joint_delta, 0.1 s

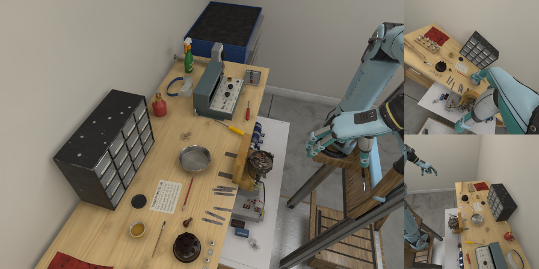R joints -55 4 35 77 -39 97 84, 352 382 537, 0 0 -100, 100 0 0, 96, tips 15 -12 123, 23 104 125, 6 106 125, -10 40 69, -21 38 62. Torso joints 661. Camera 532 840 1038, 21 -64 -74, -95 -31 -1

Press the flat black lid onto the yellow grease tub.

R522491486533511451477494t500507501i500493501m500492500r500500498l501501498
